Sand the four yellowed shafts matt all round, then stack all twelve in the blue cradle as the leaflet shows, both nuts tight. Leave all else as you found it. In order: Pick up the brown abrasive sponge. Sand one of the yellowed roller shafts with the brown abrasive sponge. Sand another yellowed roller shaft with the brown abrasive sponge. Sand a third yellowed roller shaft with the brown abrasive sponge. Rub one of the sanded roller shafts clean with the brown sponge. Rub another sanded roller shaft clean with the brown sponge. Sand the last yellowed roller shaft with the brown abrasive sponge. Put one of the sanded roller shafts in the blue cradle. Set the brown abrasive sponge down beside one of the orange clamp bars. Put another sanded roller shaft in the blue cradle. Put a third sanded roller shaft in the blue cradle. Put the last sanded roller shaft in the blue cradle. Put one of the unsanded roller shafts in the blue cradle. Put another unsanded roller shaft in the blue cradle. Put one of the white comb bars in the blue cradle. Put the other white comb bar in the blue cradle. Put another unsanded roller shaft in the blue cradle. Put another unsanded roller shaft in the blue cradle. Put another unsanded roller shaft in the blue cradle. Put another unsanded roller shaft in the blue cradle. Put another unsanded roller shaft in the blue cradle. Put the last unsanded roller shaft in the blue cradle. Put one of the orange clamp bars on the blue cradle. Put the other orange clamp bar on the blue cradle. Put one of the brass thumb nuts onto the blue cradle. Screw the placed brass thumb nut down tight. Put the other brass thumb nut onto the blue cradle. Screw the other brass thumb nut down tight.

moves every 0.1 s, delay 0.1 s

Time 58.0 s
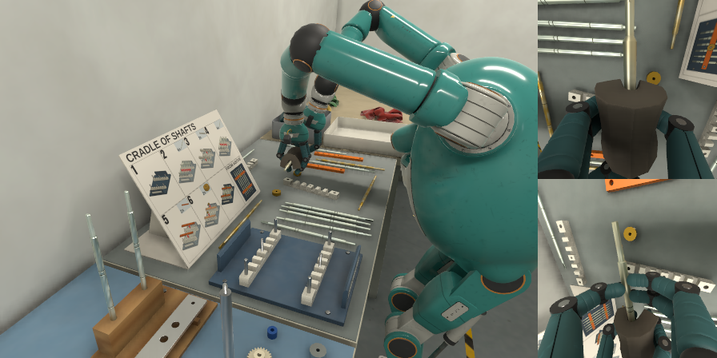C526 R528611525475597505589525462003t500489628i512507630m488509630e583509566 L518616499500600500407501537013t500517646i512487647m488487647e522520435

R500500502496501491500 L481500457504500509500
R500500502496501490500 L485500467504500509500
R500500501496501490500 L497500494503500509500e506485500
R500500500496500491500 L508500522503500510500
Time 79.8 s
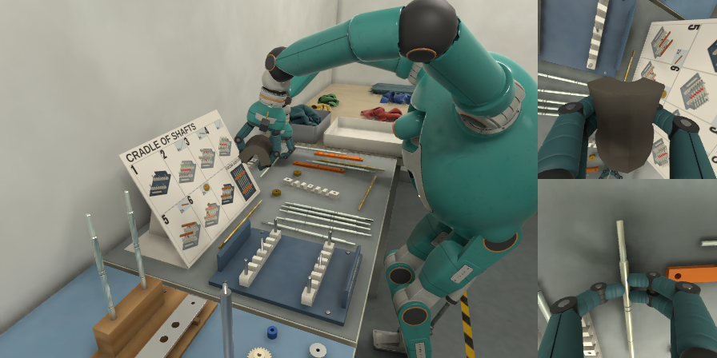C526 R512638571500600500592500462003t500489629i512508630m488508630e566535600 L491586448473596503404473511026t500523646i512480647m488481647e561511398

R500508500
R500505500
hold
hold
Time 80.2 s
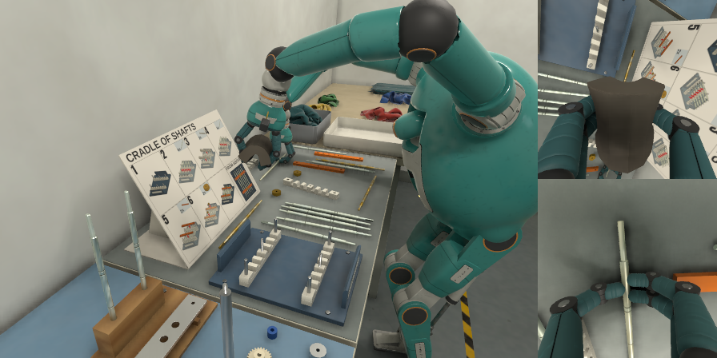C526 R512642571500600500592500462002t500489629i512508630m488508630e565538599 L491586448473596503404473511026t500523646i512480647m488481647e561511398

hold
Rt500509494i500493496m500492495
Rt500501500i500499500m500499500
Rt500498500i500501500m500501500
Rt500497500i500503500m500503500
Rt500496500i500504500m500504500
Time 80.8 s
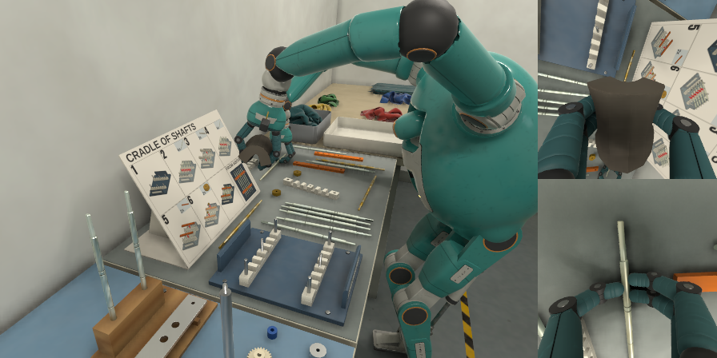C526 R512642571500600500592500462006t500486629i512509631m488510630e565538599 L492586448473596503404473511026t500523646i512480647m488481647e561511398

R500501500t500494500i500508500m500508500
hold
Rt500498500i500506500
Ri500504500
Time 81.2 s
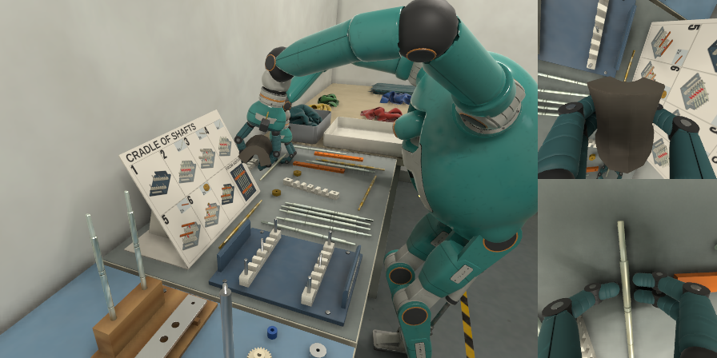C526 R512642571500600500592500462018t500481629i512516631m488516630e565538599 L491586448473596503404473511026t500523646i512480647m488481647e561511398

Ri500503500
Ri500501500
hold
Ri500499500
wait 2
R500495500t500499500
R501490499e501491499
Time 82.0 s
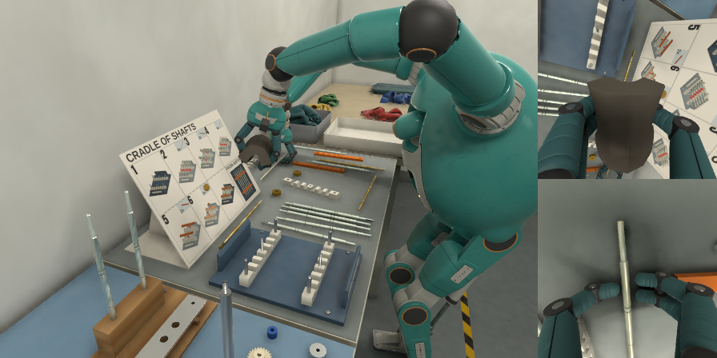C526 R512642571500600500592500462019t500482629i512517630m488517630e565538600 L491586448473596503404473511026t500523646i512480647m488481647e561511398

R503484495500499500500
R508481488500497500500
R517483475500495500500i500501500
R527488462500493500500e500480491
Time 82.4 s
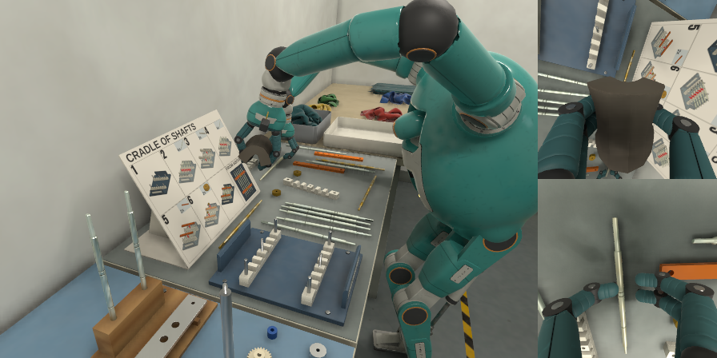C526 R515635568500600500593500464020t500481629i512517630m488517630e566533600 L491586448473596503404473511026t500523646i512480647m488481647e561511398

R532491454500492500500e497481486
R534491451500491500500e495481481
R533493453500491499500
R529493457499492499500
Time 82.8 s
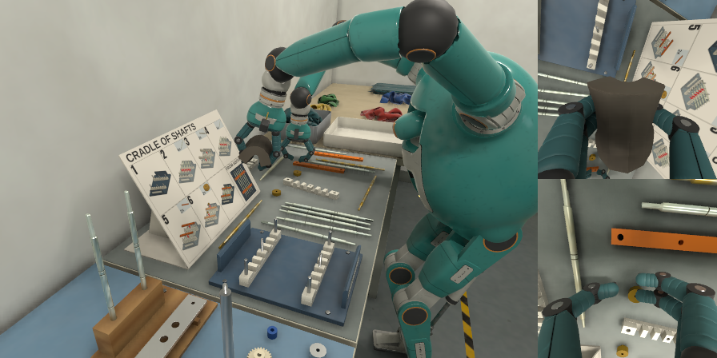C526 R531630546499600500598501478020t500481629i512518630m488517630e565523592 L491586448473596503404473511026t500523646i512480647m488481647e561511398

R522495469499494499500
R514497481500496500500
R507499491
hold
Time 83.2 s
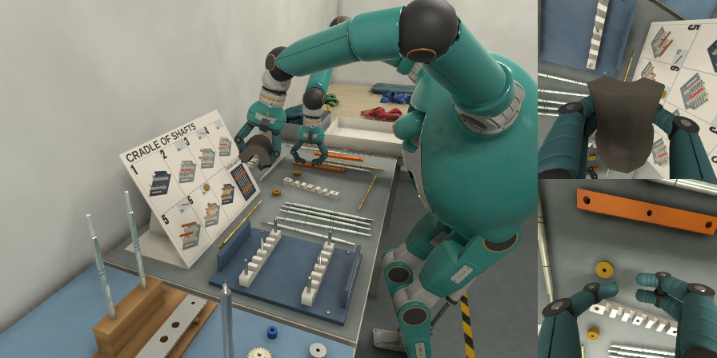C526 R538629537499600500599501484020t500481629i512518630m488517630e563520587 L491586448473596503404473511026t500523646i512480647m488481647e561511398

R500500500499500499500
hold
R500500500
B499501499
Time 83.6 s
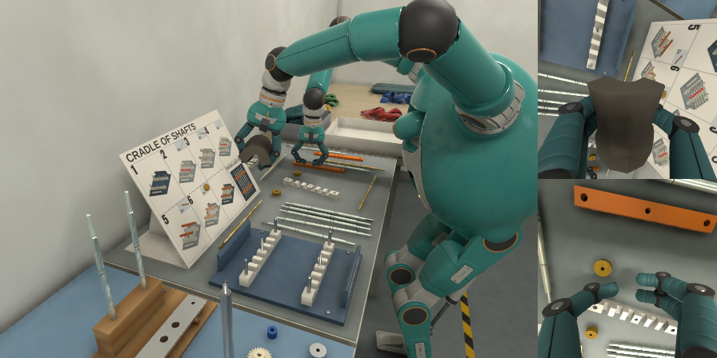C526 R538629537500600500599500484020t500481629i512518630m488517630e563521587 L491586448473596503404473511026t500523646i512480647m488481647e561511398

B494504495
B485510488
B474518479
B464525471
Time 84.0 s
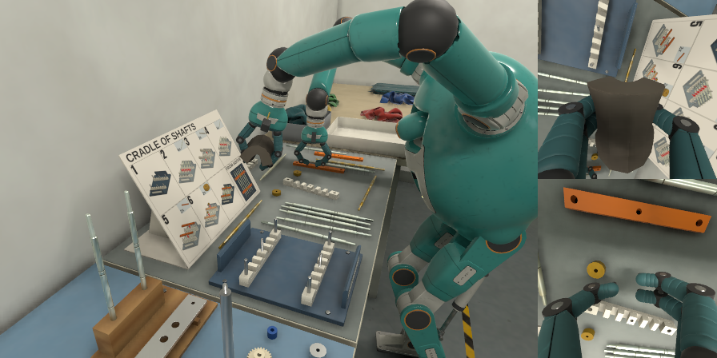C526 R545629536501600499598499481020t500481629i512518630m488517630e572521585 L495587449474596504405473515026t500523646i512480647m488481647e563511396

B456530465
B452533461
B450535460
B452534461
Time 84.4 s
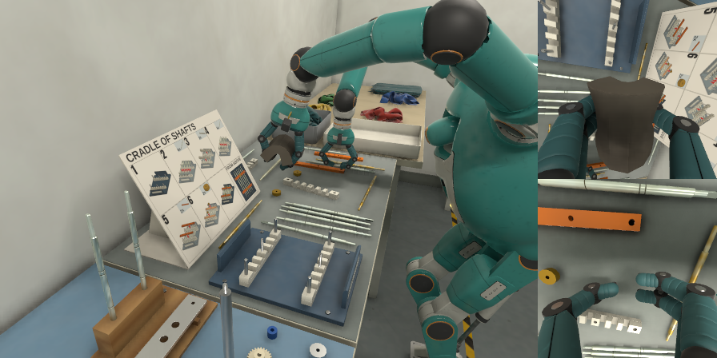C526 R568629530500600499595500470020t500481629i512518630m488517630e601521576 L509586448474596507407473525026t500523646i512480647m488481647e571511389

B455532463
B461528467
B469522474
B479514483
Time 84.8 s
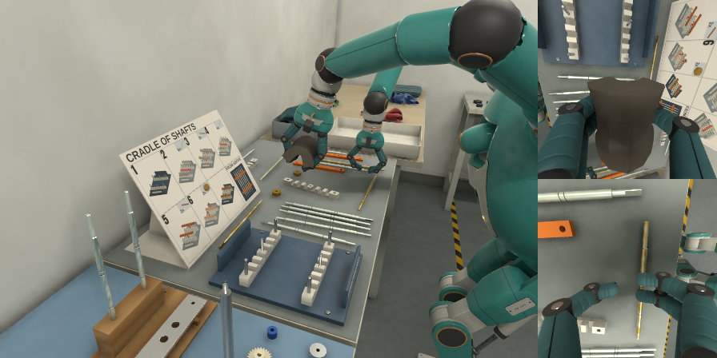C526 R588629522500600500592500461020t500481629i512518630m488517630e625521565 L521586447475596510410473534026t500523646i512480647m488481647e576511382

B490507492
hold
hold
hold
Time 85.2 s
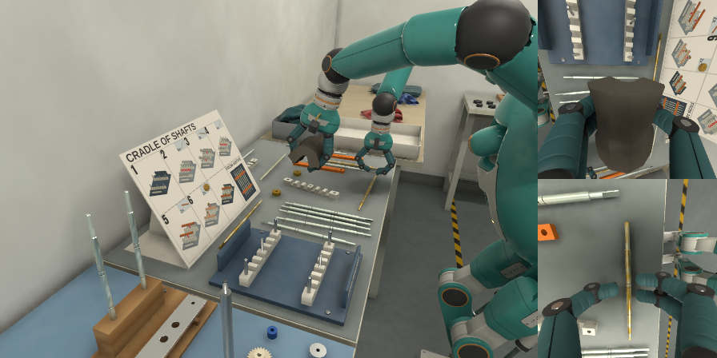C526 R590629521500600500591500459020t500481629i512518630m488517630e628521563 L522586447475596510411473536026t500523646i512480647m488481647e577511381

hold
hold
hold
hold
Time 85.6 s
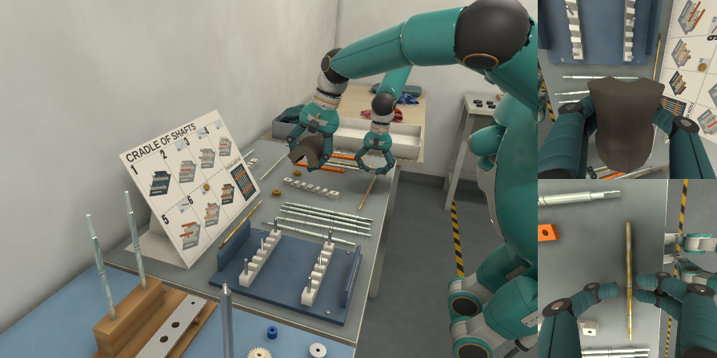C526 R590629521500600500591500459020t500481629i512518630m488517630e628521563 L522586447475596510411473535026t500523646i512480647m488481647e577511381

R501504500
R502509500500501500500
R503517501
R503522502500502500500
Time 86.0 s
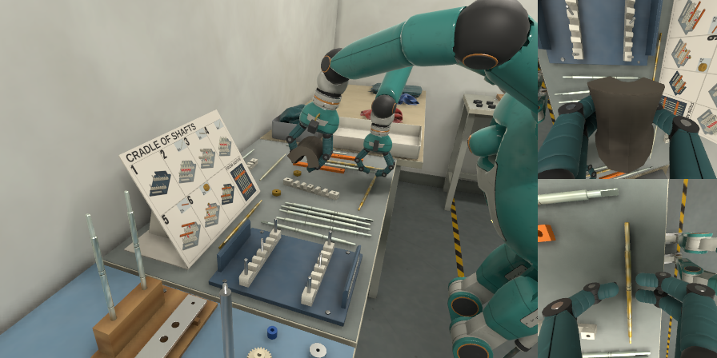C526 R591633521500600500591500459020t500481629i512518630m488517630e627523563 L522586447475596510411473535026t500523646i512480647m488481647e577511381

R503523502
R503519501501501500500e493510496
R502514500e494506495
R500509500e497504498
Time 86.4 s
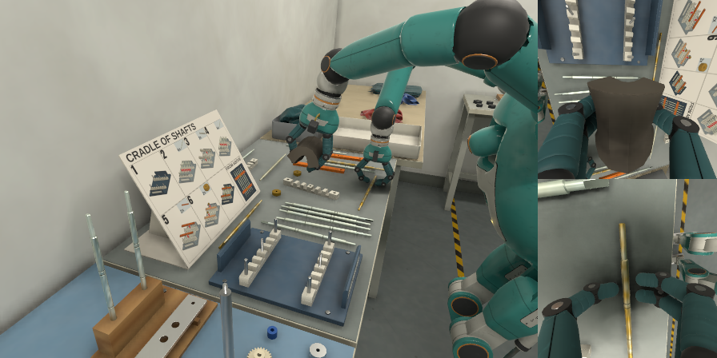C526 R592641521500600500590500457020t500481629i512518630m488517630e624528562 L522586447475596510411473535026t500523646i512480647m488481647e577511381

R500505500e499503500
Re499500499
Ri500500501m500501501
Rt500504500i500497501m500497501
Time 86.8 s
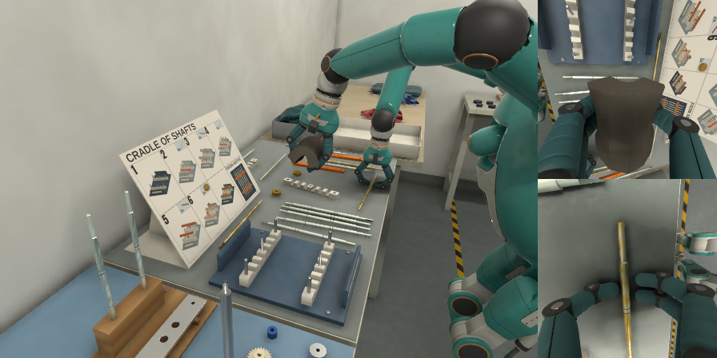C526 R592642521500600500590500457020t500481629i512518630m488517630e623528561 L522587447475596510411473536026t500523646i512480647m488481647e577511381

Rt500505500i500496501m500496501
Ri500496501
Rt500504500i500495500m500496500
Rt500498500i500495500m500495500
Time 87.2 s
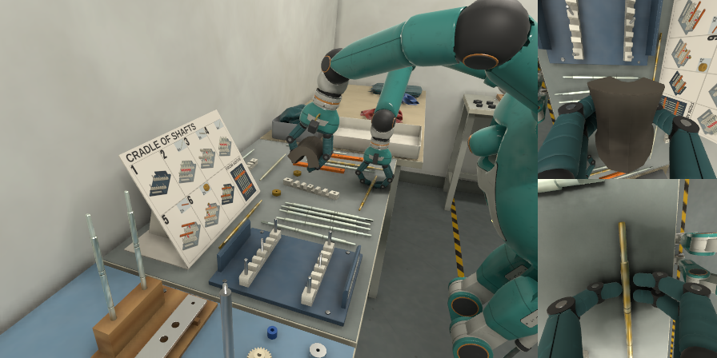C526 R592642521500600500590500457011t500485629i512514630m488513630e623528561 L522586447475596510411473535026t500523646i512480647m488481647e577511381

hold
Ri500496501m500496501
Ri500496501m500496501
Ri500496501m500496501
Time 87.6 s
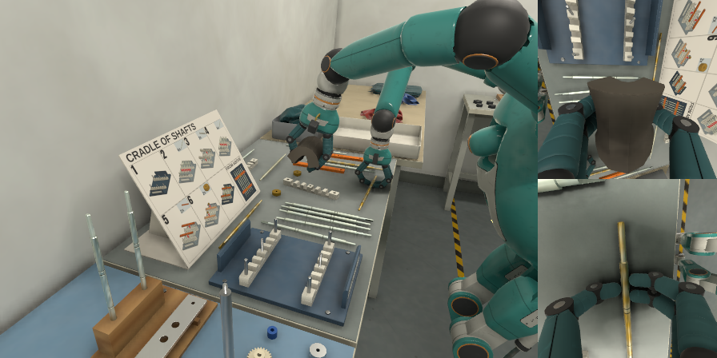C526 R592642521500600500590500457009t500483629i512509630m488509630e623528561 L522586447475596510411473535026t500523646i512480647m488481647e577511381

Ri500495500m500495500
Rt500505499i500498499m500498499
R499501501t500513494i500494496m500494496
Rt500519489i500489492m500489492
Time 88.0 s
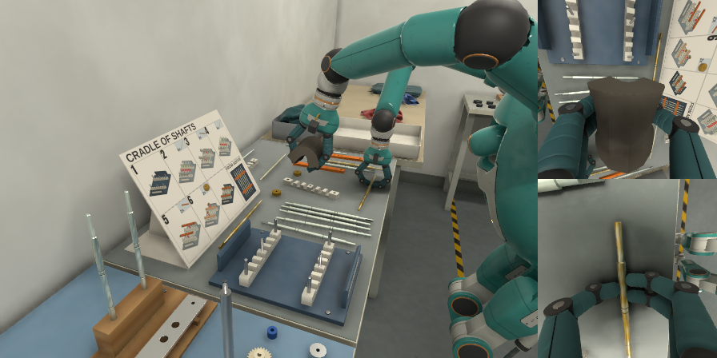C526 R592642521500600500590500457005t500485629i512506630m488506630e623528561 L522586447475596510411473535026t500523646i512480647m488481647e577511381

Rt500519488i500487491m500486491
Rt500518488i500485490m500485490
hold
hold
R500498500 L506501506499500497500
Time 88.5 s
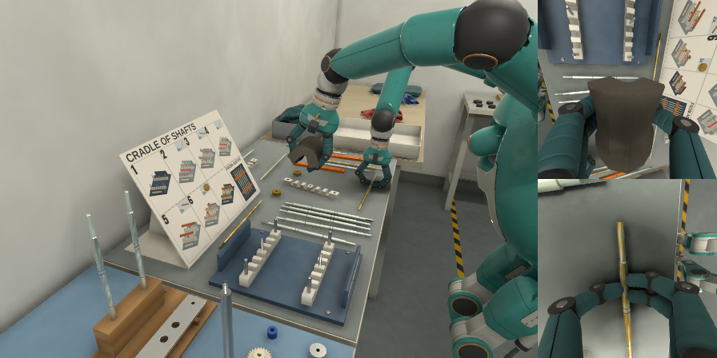C526 R592642521500600500590500457002t500487628i512506630m488506630e623528561 L522586447475596510411473535026t500523646i512480647m488481647e577511381

R500494500 L513504513497500493500
R500486500 L524507523494500486500
R500479500 L534510532492500481500
R498471500500500502500 L540512538491500478500
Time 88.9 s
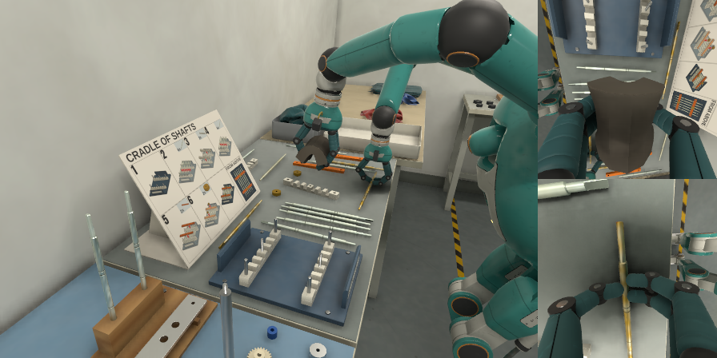C526 R592637521500600501590500457002t500487628i512507630m488507630e625525563 L532589456494600503407493537026t500523646i512480647m488481647e573511393

R495464500501499506500 L542513539490500476500
R489461500504498514500 L542513539490500476500
R482463500507496523500e516477503 L539512536492500479500e495518553
R477467501510495530500e512486504 L530509529494500485500e499515540
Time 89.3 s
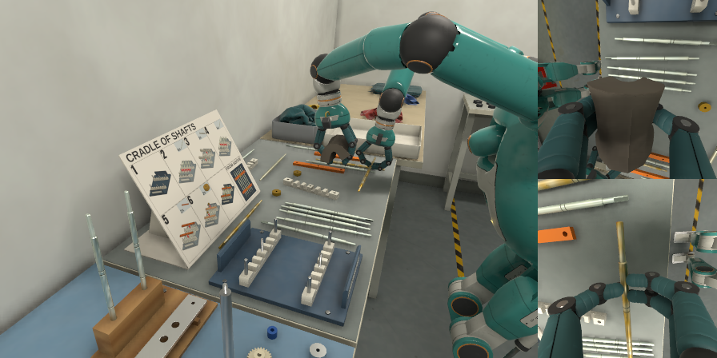C526 R588623522485599505590516459002t500487628i512506630m488507630e630517563 L549594471524597490410526536026t500523646i512480647m488480647e569517410

R475470501511495532500 L521507524496500490500
R479476499508496526500i500485491m500484489 L516508528498500495500
R486484499505498518500 L515510534
R493493501503499509500 L515509537
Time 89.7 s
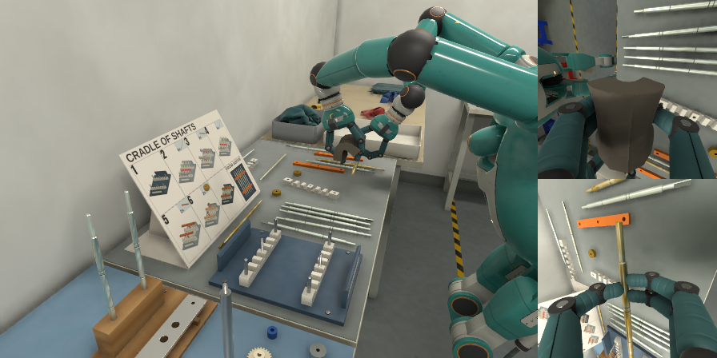C526 R577611522446583515577556469002t500487628i512506630m488507630e633513565 L558598483536592485414539534026t500523646i512480647m488480647e569523426

R498498501 L514508536501500500500
R500500500500500501500 L511507527
L507505516
L503502507
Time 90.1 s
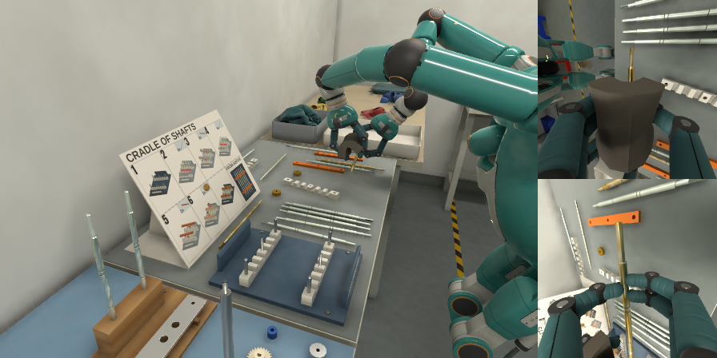C526 R576610522442580516574560471002t500487629i512506630m488507630e633514565 L564601497536592485415539534026t500523646i512480647m488480647e572529440

hold
hold
hold
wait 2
R501500499501503499500 L500505501
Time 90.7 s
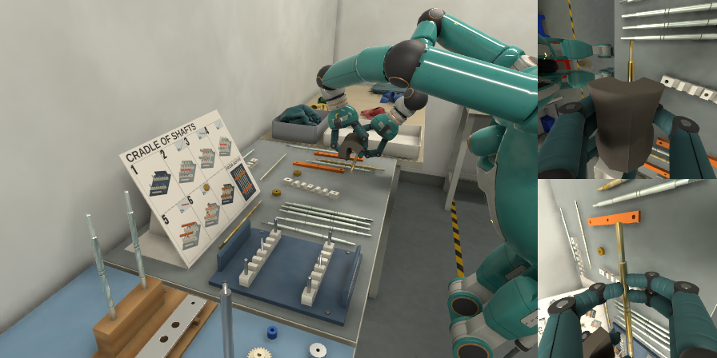C526 R576610522442580516574560471002t500487629i512506630m488507630e633514565 L564601498536592486414539534026t500523646i512480647m488480647e572529440

R502500499502505499500 L500511500
R502500498 L502517499
L504520498
L507521498
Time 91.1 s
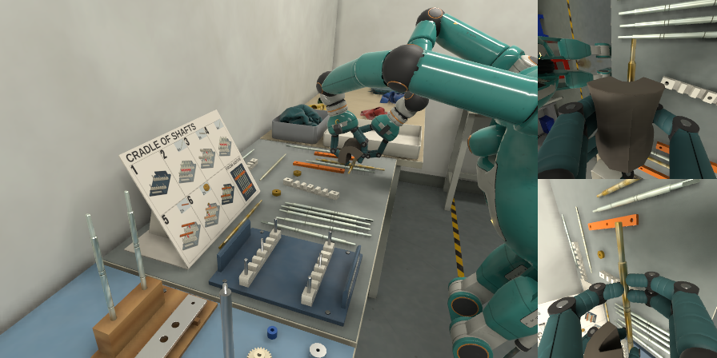C526 R577610522443580520573560469002t500487629i512506630m488507630e631514563 L564607498536592486414539534026t500523646i512480647m488481647e572531440

L508519497t500496499i500503499m500502499
Rm500483488 L506515497t500489496i500508497m500508497
L504510498t500481492i500514495m500514495
L502506499t500476489i500518493m500518493
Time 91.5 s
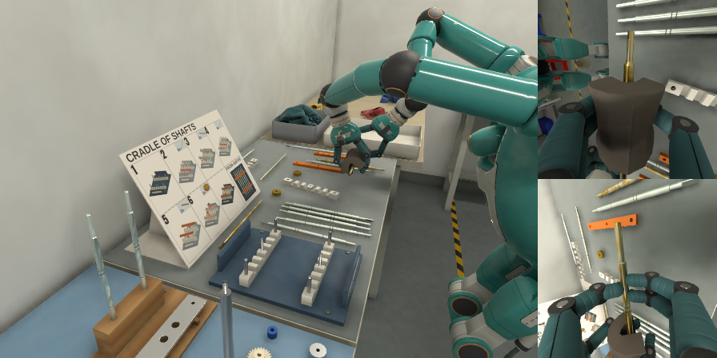C526 R577610522443580520574560469002t500487629i512506630m488507630e631514563 L567614496536592486414539534019t500519645i512483646m488483646e571534439

L501503500t500481492i500514495
L501502500t500490496i500509497m500509497
L501502500t500498501i500503501m500502501
Lt500502503i500499502m500499502
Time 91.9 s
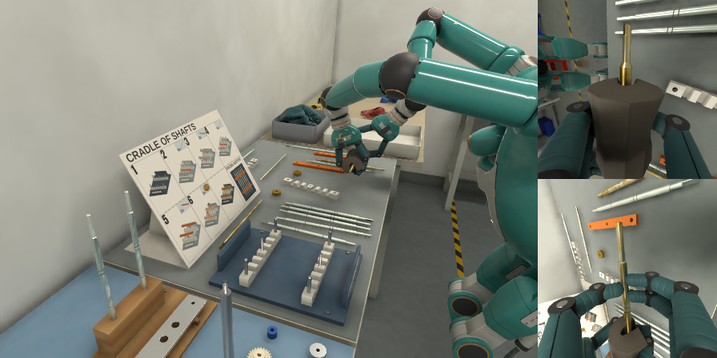C526 R577610522443580520573560469002t500487629i512506630m488507630e631514563 L568616496536592486414539534000t500504639i512494642m488495642e571535439

Lt500504503i500498502m500497502
L501500500t500503503i500498502m500498502
Lt500502502i500498502m500498502
Lt500501501i500499501m500499501
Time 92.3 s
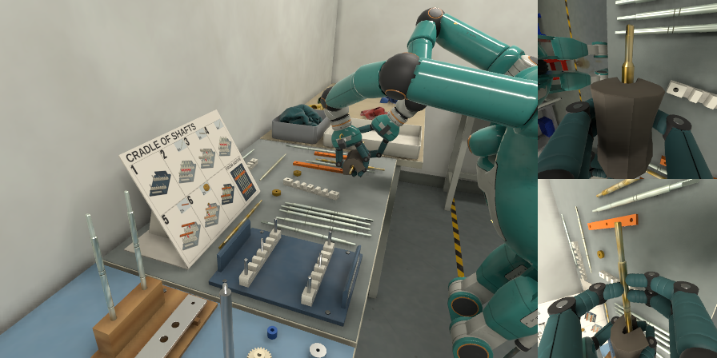C526 R577610522443580520574560469002t500487629i512506630m488507630e631514563 L568616496536592486415539534005t500512644i512489645m488490645e571535439

hold
L499500498t500499500
R500500500501501503500 L496500490499500497500t500499500i500501500
R500500500502501505500 L493500481498500495500t500499500i500501500m500501500e496501492
R500500500502500506500 L491500474497500494500t500499500
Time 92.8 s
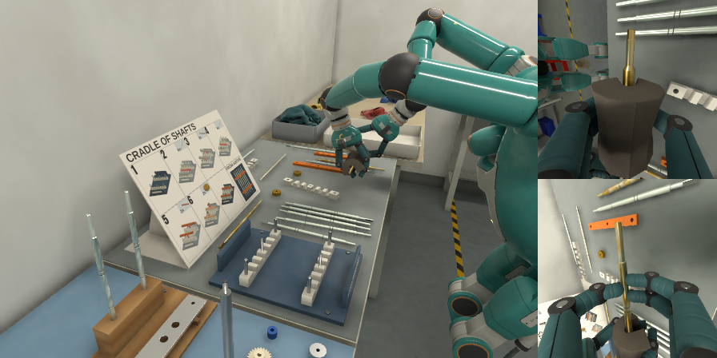C526 R577610522441578521572563469002t500487629i512506630m488507630e630515562 L567616494539591485416542534010t500515645i512487646m488488646e570536437

R500500501502500507500 L490499471497500494500i500501500
R501501501503500507500 L490500473497500493500m500501500
R500500500503500506500 L493499480497500494500
L501500502498500496500m500501500
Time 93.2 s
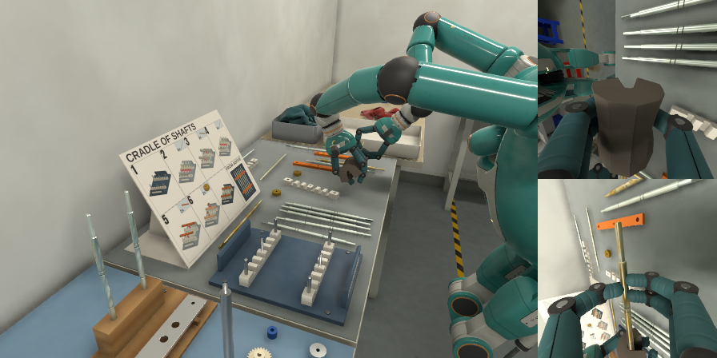C526 R577610522434571524565570472002t500487629i512506630m488507630e628518562 L563615482547586481420551532012t500516646i512487647m488487647e567537431

R501500500 L510500525
L517500541
L520500547
L518500544
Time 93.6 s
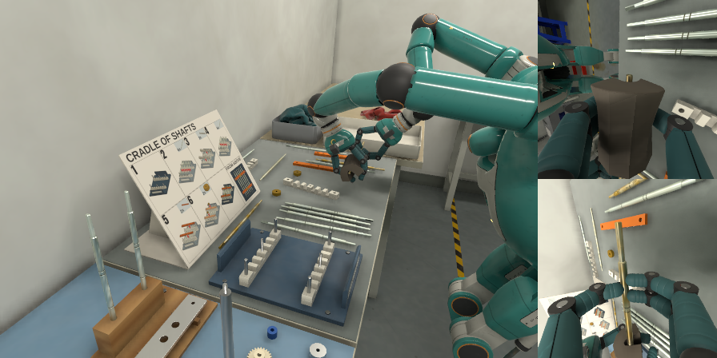C526 R577610522433570525564572472002t500487629i512506630m488507630e628518562 L568615493549585480421553531013t500516646i512486647m488487647e572542444

L514500533501500501500
R500499499498500497500 L502501506502500504500
R499499499496500493500t500517489m500482487 L490501478503500508500
R499499500496500491500 L482500459504500509500e479467454
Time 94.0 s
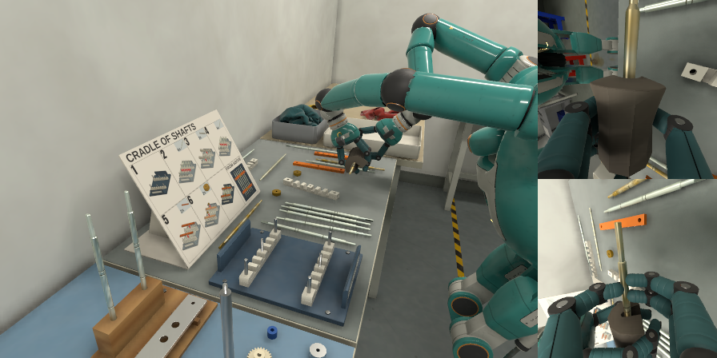C526 R577610522435572523567569471002t500487629i512506630m488507631e629516562 L571616502546587481419549532013t500516646i512486647m488487647e573541446

R500499500496500491500e507488501 L480500453504500509500t500498499
R500499501496501491500 L481500457504500509500
R499498501496501491500 L485499468504500509500
R500501501496500490500 L497503494503500509500
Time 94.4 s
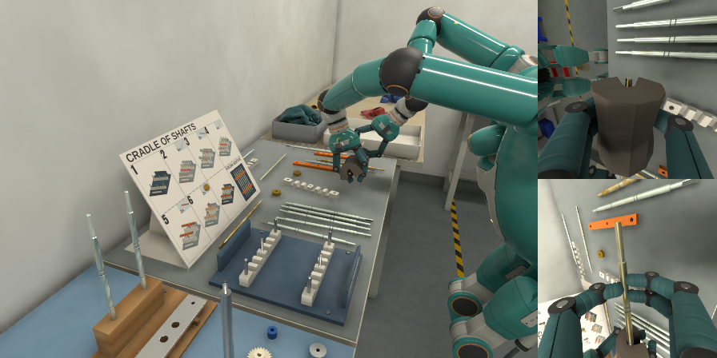C526 R577610522446582519575558468002t500487629i512506630m488507631e632512562 L563616484533594487413535535013t500517646i512486647m488487647e568529427

R500499501496500491500 L507500523504500509500
R500498501495500491500 L515499541504500509500
R500499500495500491500 L518500547503500510500
R499498500496500491500 L517500545504500510500
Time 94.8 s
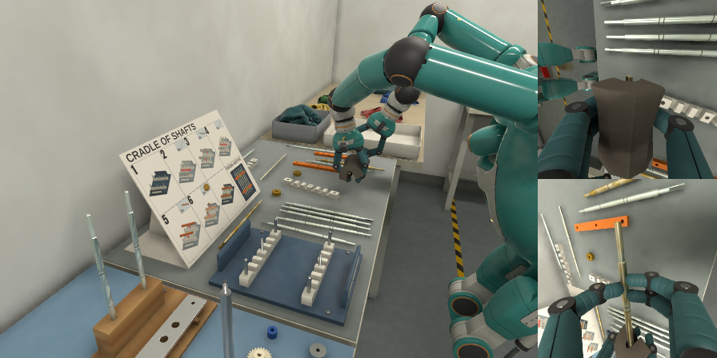C526 R577610522458590514583544465002t500487629i512506630m488507631e634510562 L566616494520598492409521536013t500517646i512486647m488487647e572526436

R499498500496500491500 L512501534504500509500
R498499499496501491500 L500500506504500509500
R498500500496501491500 L490500478504500510500
R499499500496500491500 L482499460504500510500
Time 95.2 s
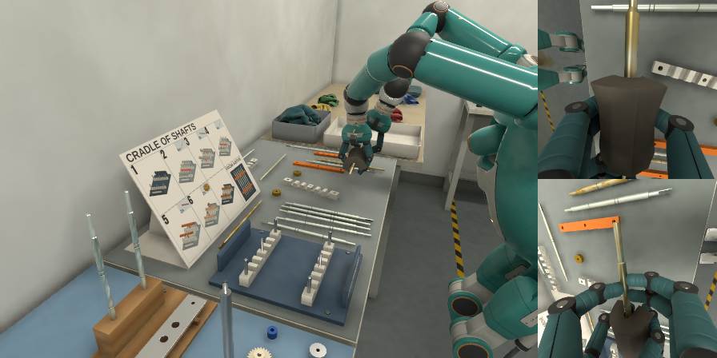C526 R578610522470595510587532463002t500487629i512506630m488507631e634509562 L569617504508600496408509537013t500517646i512486647m488487647e575524441

R500499501496500491500 L480500454504500509500
R500500501496501491500m500482485 L481500456504500509500e499476465
R499500500496501491500 L486500467504500509500e503480476
R500500501496500491500 L497500495503500509500
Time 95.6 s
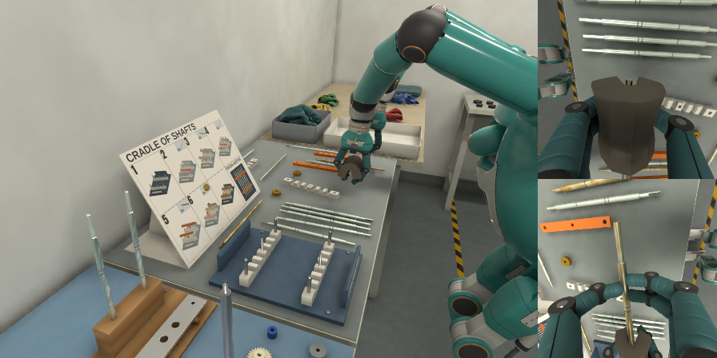C526 R578610522485599504591515461002t500487629i512506630m488507631e632513564 L560616485491600504408491537014t500517646i512486647m488487647e573512423

R500499501496500491500 L507499523503500509500
R500500501496501491500 L515499541503500509500
R499500501496501491500 L517499547504500510500
R499499500496500492500 L517500544504500510500
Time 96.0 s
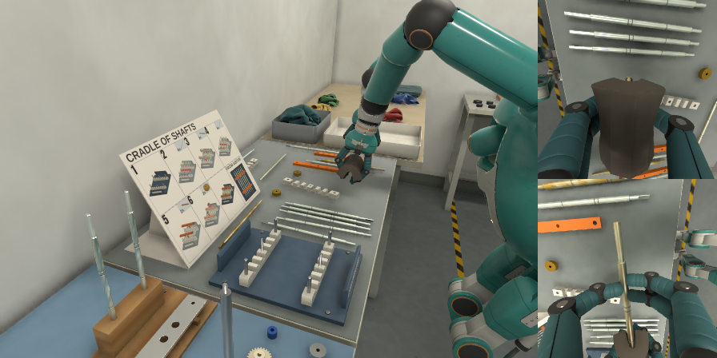C526 R578610522499600498592500461002t500487629i512506630m488507631e630517564 L563616495478597508410477536014t500517646i512486647m488487647e580509438

R499499500496500492500e493508497 L513500534504500509500
R499500500496500491500 L501499507504500509500e510495511
R499500500496501491500 L489499478504500510500e494494484
R499500500496501491500 L482500459504500510500e479500463
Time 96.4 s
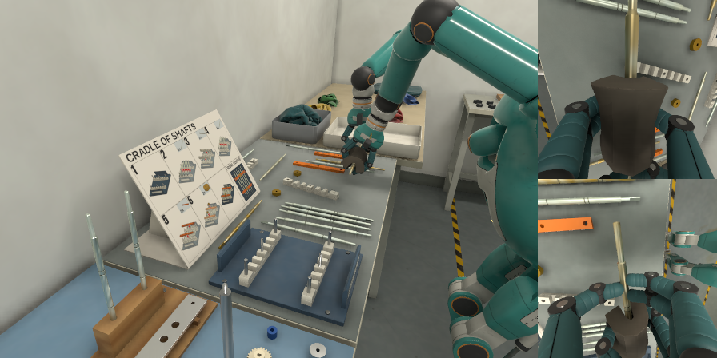C526 R578610522513599492591485462002t500487629i512506630m488507631e627521563 L565616504465593514414462534014t500517646i512486647m488487647e584507443

R499500500496500491500 L480500454504500509500e475505455
R499499500496500491500 L481499458504500509500e476509453
R500500501496501491500 L486499467504500509500e482510462
R500500501496501491500 L497499495504500510500e492510493
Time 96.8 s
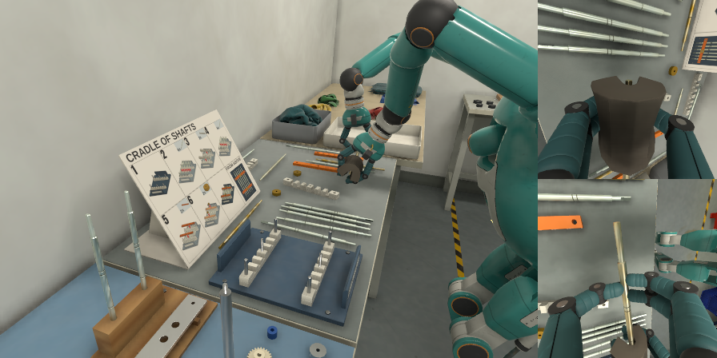C526 R578610522526596487588470463002t500487629i512506630m488507631e624526561 L557616486452586519420449532014t500517646i512486647m488487647e574511424

R500499501496500491500 L508498524504500510500e503508525
R500500501496500491500 L515499542503500510500
R500501501496500491500 L518499547503500510500
R499499499496500491500 L517498544504500509500e517510544
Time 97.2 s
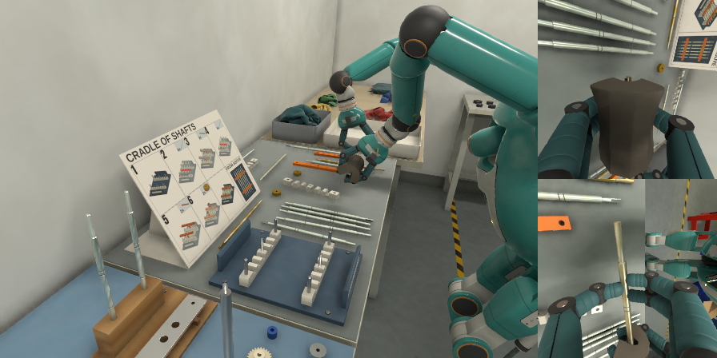C526 R578610522538591482584458465002t500487629i512506630m488507631e621531559 L559615494442578523427438529014t500517646i512486647m488487647e575514433

R499500499497501491500 L513500534504500508500
L503500509
R500501500499500500500 L494501482
R500499500500500502500 L486499465499500499500e488491472
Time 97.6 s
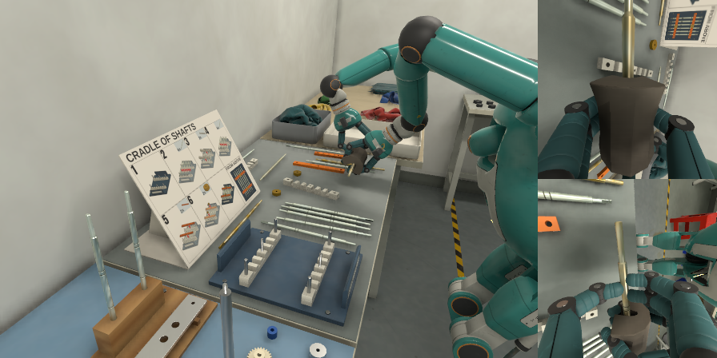C526 R578610522548585479578447466002t500487629i512506630m488506631e618535556 L563614506434570526435429526014t500517646i512486647m488487647e579517444

R500499500501500502500 L483500458e487490466
R500499500501500502500 L482500455500500498500e485493458
R500500500500500502500 L482501453499500498500e481503449
R500500500500500502500 L482501454499500498500e480509440
